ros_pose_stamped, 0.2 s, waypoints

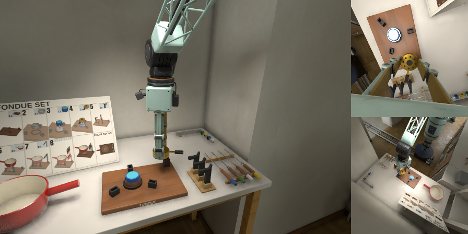R 1067 27 845, 1 -1 -100, 90 -43 1, 62. Camera 462 223 1200, 87 -36 -34, -37 -93 3
pose: {position: {x: 1.0670, y: 0.0269, z: 0.8452}, orientation: {x: 0.845, y: 0.534, z: 0.002, w: 0.006}}
gripper: {position: 0.0624}

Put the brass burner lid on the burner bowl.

pose: {position: {x: 1.0565, y: 0.0663, z: 0.8542}, orientation: {x: 0.919, y: 0.395, z: -0.001, w: -0.002}}
gripper: {position: 0.0526}
